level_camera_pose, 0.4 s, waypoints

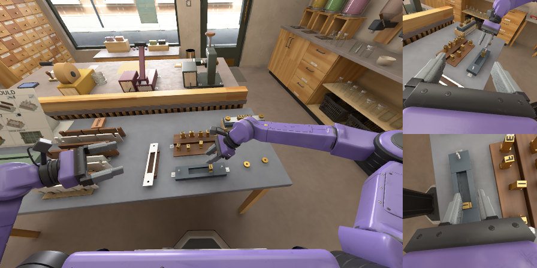R 35 514 315, -59 80 -5, -9 0 100, 33. L -272 369 225, 81 30 51, 53 3 -85, 94. Base. Camera 1457, 0 75 66, 100 0 0
R509629329441580495491500600033 L432592306581530551553503415094 B500500500

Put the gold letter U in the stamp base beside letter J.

R515626367448585495490500600033
